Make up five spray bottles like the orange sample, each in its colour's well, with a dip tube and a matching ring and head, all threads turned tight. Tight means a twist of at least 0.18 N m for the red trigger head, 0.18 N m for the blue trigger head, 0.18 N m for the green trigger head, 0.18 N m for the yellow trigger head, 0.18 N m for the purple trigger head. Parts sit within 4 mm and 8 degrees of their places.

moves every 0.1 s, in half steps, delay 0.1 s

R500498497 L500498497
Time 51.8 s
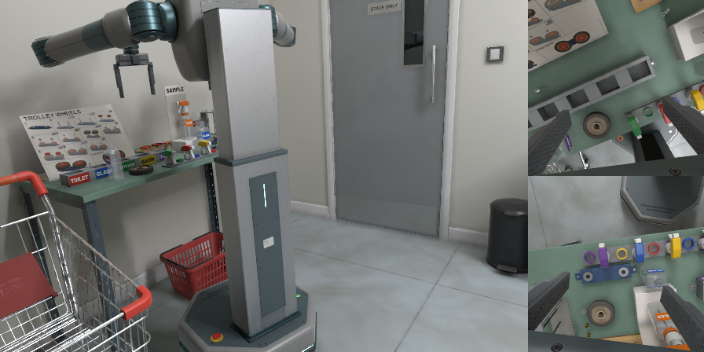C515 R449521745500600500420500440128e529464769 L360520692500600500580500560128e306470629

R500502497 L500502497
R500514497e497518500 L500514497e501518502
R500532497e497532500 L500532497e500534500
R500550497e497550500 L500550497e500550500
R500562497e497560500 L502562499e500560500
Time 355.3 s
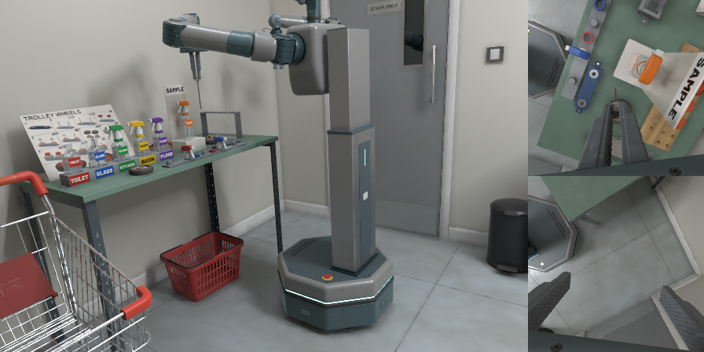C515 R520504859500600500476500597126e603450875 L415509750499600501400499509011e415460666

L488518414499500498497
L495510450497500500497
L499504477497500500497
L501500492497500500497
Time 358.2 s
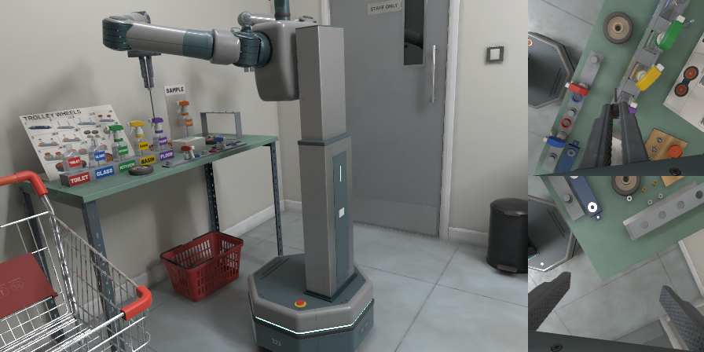C515 R478504809500600500473500596126e561450827 L375512686500600500400500506011e381463603

L503498497500500500497
L504496502500500500497
L504496502500500500497
L503498500501500502497
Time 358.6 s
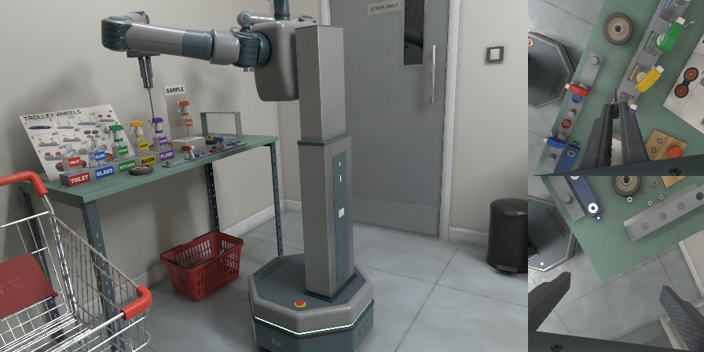C515 R479504809500600500473500596126e561450827 L375511686500600500400500506011e380463603

L500498497501500502497
L500498497500500500497
L502498499500500500497
L500492497500500500497
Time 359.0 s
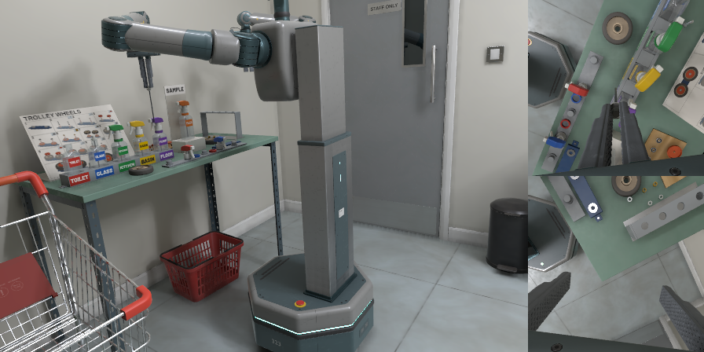C515 R478504808500600500473500596126e561450827 L375511686500600500400500506011e381463603

L495480491500500500497
L477468472500500500497
L451460447500500500497
L421462420500500500497
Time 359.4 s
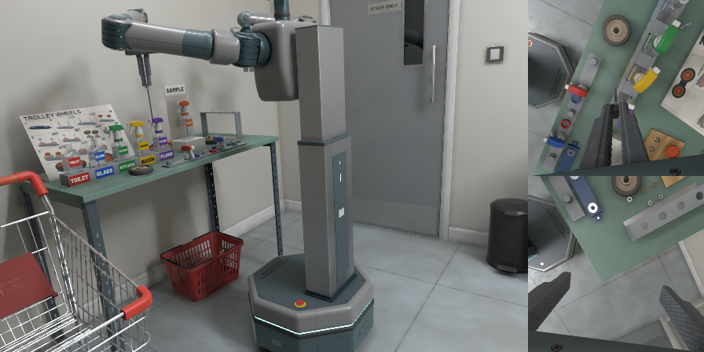C515 R479504809500600500473500596126e561450827 L372508683500600500400500506011e381462601

L399470400500500500497e518502441
L386480387500502500497e523494437
L380488381498502501497e522494442
L379494379498502501497e519500453
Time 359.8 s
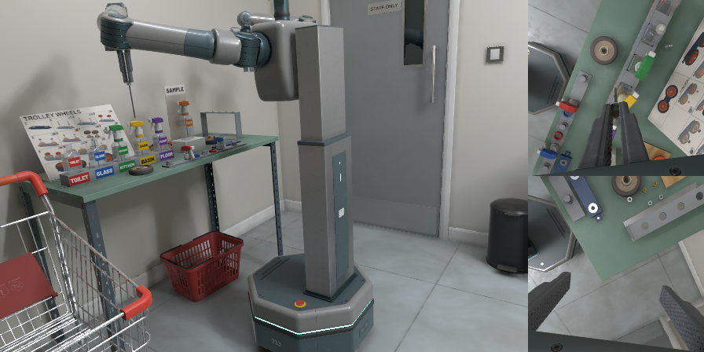C515 R478504808500600500473500596126e561450827 L357504668501600500400501507011e384462593

L379498379500500503497
L379502379500500503497
L379506379500500503497
L379512379498502501497
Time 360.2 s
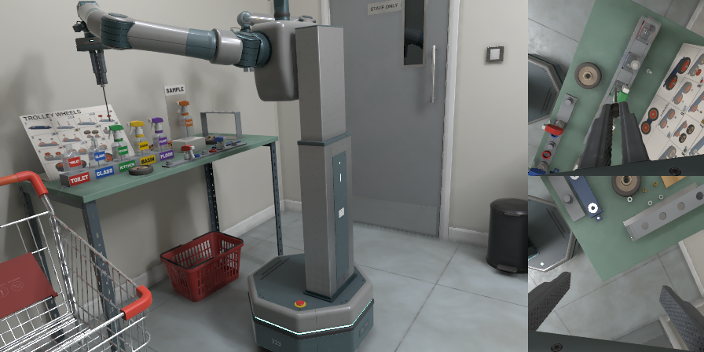C515 R478504808500600500473500596126e561450827 L335504647501600501400501507011e387463585

L378518381498502501497
L384530386498502501497
L395542395497500503497
L418550417498500504497
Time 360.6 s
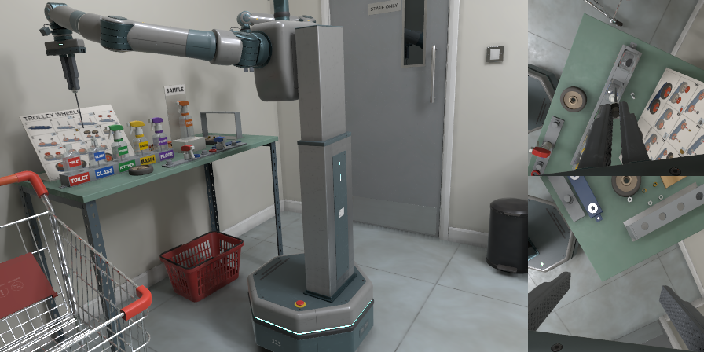C515 R478504808500600500473500596126e561450827 L316508629502600501400501508011e386465587

L447550445498500504497
L470540470498500504497e493508511
L487522487497500503497
L497508497498500501497
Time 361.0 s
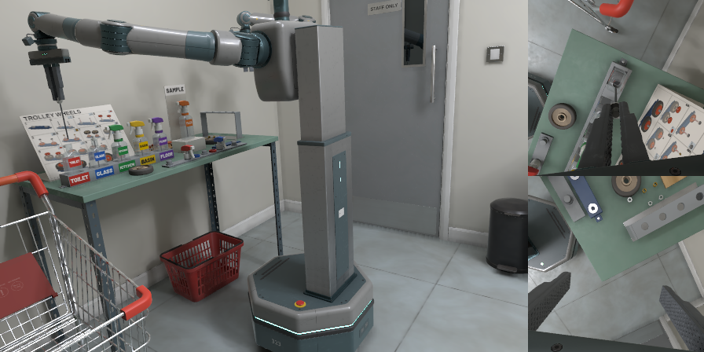C515 R478504808500600500473500596126e561450827 L308515622501600500400500508011e385467588

L503500500498500501497
L503498500501500502497
L503498500500500500497
L503498500500500500497
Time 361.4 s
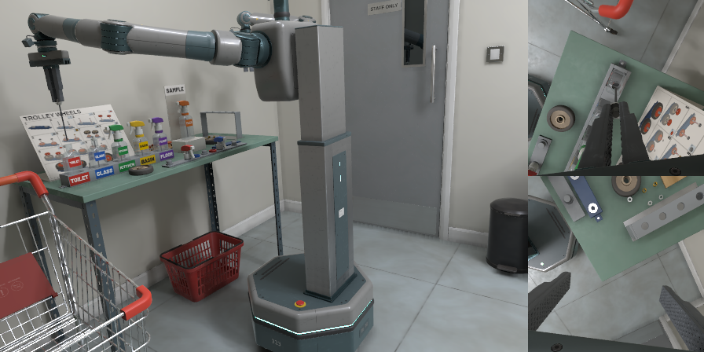C515 R478504808500600500473500596126e561450827 L308516622500600500400500508011e385467588

L503498500500500500497
L503498500500500500497
L503496500500500500497
L504502502500500500497
L505514503500500503497
L504532505500500503497
